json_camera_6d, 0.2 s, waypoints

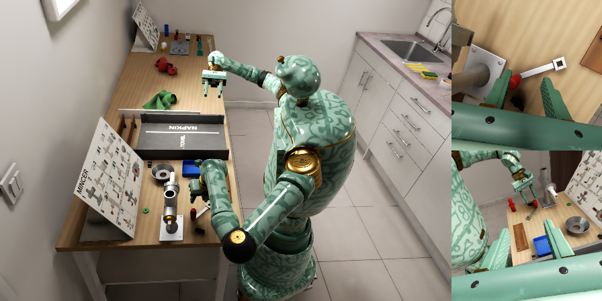R -58 -251 1350, -7 87 -49, -100 -9 -2, 50. L -102 189 1169, -30 58 76, 93 -1 38, 44. Base. Camera 1811, 8 -76 -65
{"right": {"position": [-0.058, -0.251, 1.350], "rotation": [0.059, -0.490, -0.869, -0.996, -0.086, -0.019], "gripper": 0.050}, "left": {"position": [-0.102, 0.189, 1.169], "rotation": [-0.227, -0.814, 0.535, 0.926, -0.009, 0.379], "gripper": 0.044}, "base": [0.000, 0.000, 0.000]}

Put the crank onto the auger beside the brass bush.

{"right": {"position": [-0.058, -0.250, 1.350], "rotation": [0.056, -0.495, -0.867, -0.996, -0.084, -0.017], "gripper": 0.050}, "left": {"position": [-0.073, 0.183, 1.215], "rotation": [0.373, -0.610, 0.699, 0.915, 0.366, -0.168], "gripper": 0.044}, "base": [0.000, 0.000, 0.000]}
